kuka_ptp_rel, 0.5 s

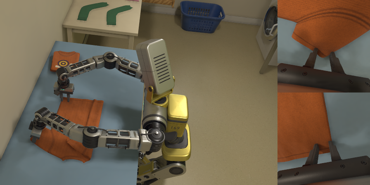R joints 98 19 -105 54 -77 84 -57, 584 -159 14, 0 1 -100, 100 1 0, 29. L joints 95 12 -105 41 95 -69 -150, 673 147 17, 32 0 -95, -1 100 0, 36. Torso joints 239. Base. Camera 183 1096 1368, -2 -72 -70, -99 -6 10

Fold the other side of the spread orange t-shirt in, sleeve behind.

R: PTP_REL {A1 0.05, A2 0.27, A3 -0.02, A4 0.46, A5 -0.06, A6 -0.10, A7 0.21}
R: GRIP(25.3)
L: PTP_REL {A1 -0.48, A2 -0.43, A3 0.06, A4 -0.94, A5 -0.11, A6 0.24, A7 -0.46}
L: GRIP(30.5)
